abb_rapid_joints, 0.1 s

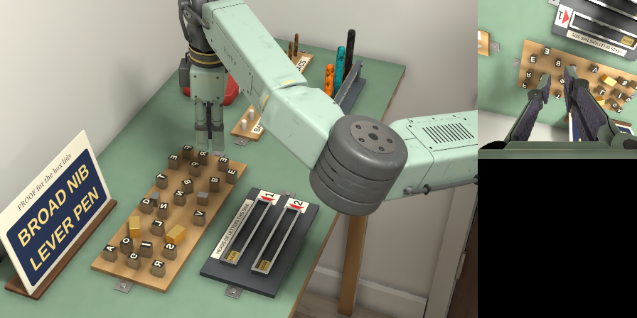R joints -34 103 78 102 74 99 121, 686 -153 928, 0 0 -100, 20 98 0, 20. Torso joints 601. Base. Camera 753 870 1685, -9 -78 -62, -99 10 1
MoveAbsJ [-34.4,103.3,77.9,101.6,74.1,98.8,121.4], vmax, fine, tool0;
g_MoveTo 20.1;
Set_torso [600.6];
Set_base [0.0,0.0,0.0];

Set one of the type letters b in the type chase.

MoveAbsJ [-34.7,100.8,80.9,103.5,77.0,96.2,120.4], vmax, fine, tool0;
